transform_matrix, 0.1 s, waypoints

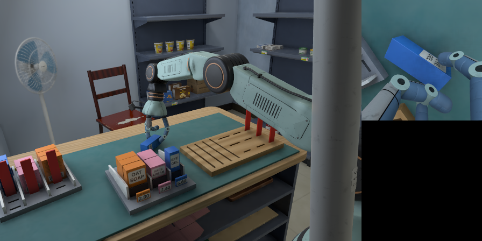R 635 108 906, -13 25 -96, 42 -86 -28, 48, tips 0 29 102, 30 17 147, -29 17 147. Base. Camera -195 536 1378, 76 -52 -40, -57 -82 -3
matrix: 0.898 0.422 -0.127 0.635 0.441 -0.863 0.245 0.108 -0.006 -0.276 -0.961 0.906; gripper: 0.048; thumb: 0.000 0.029 0.102; index: 0.030 0.017 0.147; middle: -0.029 0.017 0.147
base: 0.000 0.000 0.000

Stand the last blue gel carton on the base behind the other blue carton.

matrix: 0.891 0.439 -0.114 0.635 0.453 -0.856 0.248 0.108 0.011 -0.272 -0.962 0.900; thumb: 0.000 0.028 0.103; index: 0.029 0.016 0.147
